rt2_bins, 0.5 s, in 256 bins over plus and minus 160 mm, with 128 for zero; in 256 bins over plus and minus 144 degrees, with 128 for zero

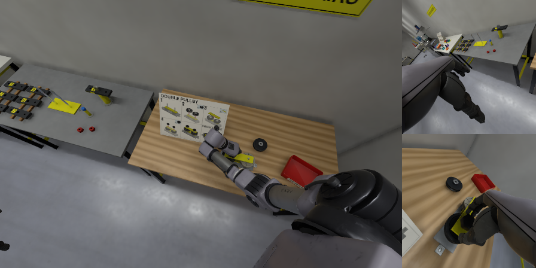R 336 -395 973, 1 0 -100, -76 -65 -1, 51, tips 15 14 124, 23 79 125, 5 80 125, -11 40 66, -27 38 59. L 592 425 1312, 0 0 -100, -100 0 0, 96, tips 15 12 123, 26 -105 124, 5 -106 125, -16 -106 122, -40 -102 103. Base. Camera 205 -43 1883, 32 -30 -90, -69 -73 0

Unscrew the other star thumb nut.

0 127 128 128 128 128 125 128 128 130 128 128 126 128 128 127 128 128 128 128 128 128 128 128 128 128 128 128 128 0 128 128 128 128 128 128 128 128 128 128 128 128 128 128 128 128 128 128
